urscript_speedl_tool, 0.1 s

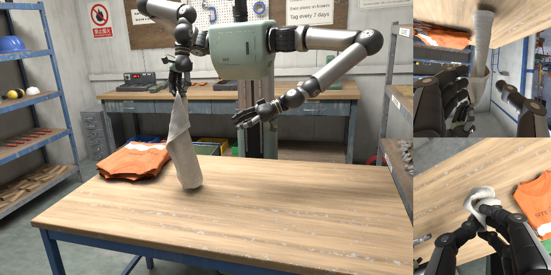R -126 245 1249, -14 95 -28, -78 7 63, 3, tips 0 -9 145, 23 4 145, 0 12 147, -23 -2 145. L 97 380 1209, -93 37 -1, 1 0 -100, 45, tips 0 32 145, 23 -30 147, 0 -30 147, -23 -30 147. Base. Camera 1449, -3 33 94, 100 8 0

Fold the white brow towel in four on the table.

speedl(in_tool([0.000, 0.000, 0.000, 0.00, 0.00, 0.00]), a=5) # right
rq_move(255) # right
set_thumb([0.000, 0.000, 0.000]) # right
set_index([0.000, 0.000, 0.000]) # right
set_middle([0.000, 0.000, 0.000]) # right
set_ring([0.000, 0.000, 0.000]) # right
speedl(in_tool([0.000, 0.000, 0.000, 0.00, 0.00, 0.00]), a=5) # left
rq_move(164) # left
set_thumb([0.000, 0.000, 0.000]) # left
set_index([0.000, 0.000, 0.000]) # left
set_middle([0.000, 0.000, 0.000]) # left
set_ring([0.000, 0.000, 0.000]) # left
set_base([0.000, 0.000, 0.00])
